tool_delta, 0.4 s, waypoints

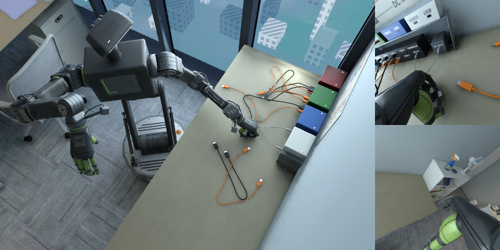R -413 1001 382, 0 100 0, 10 0 -99, 96, tips 15 -12 123, 21 106 124, 4 106 125, -13 107 122, -28 104 102. L 207 1524 667, -2 98 -22, -100 0 8, 7, tips 18 -31 107, 19 -62 109, 7 -45 63, -10 -43 56, -22 -42 51. Base. Camera 1526, -7 89 44, 100 8 0

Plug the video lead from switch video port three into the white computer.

R500500500 L501499500500500500493t502481490i503519488m500500500r500501501l500500500 B500500500
